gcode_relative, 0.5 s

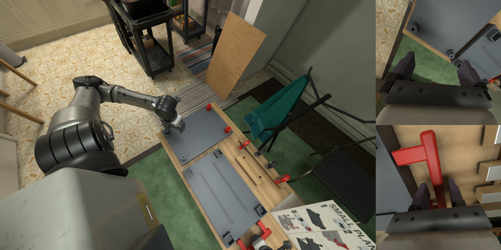R 355 -333 53, 18 -1 -98, 1 -100 1, 42. L 287 340 265, 8 -2 -100, 47 -88 6, 94. Base. Head 58 64. Camera 193 53 872, 23 37 -90, 85 -53 0

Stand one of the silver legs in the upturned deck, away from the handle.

T1 G91 G1 X-4.7 Y-0.4 Z27.8
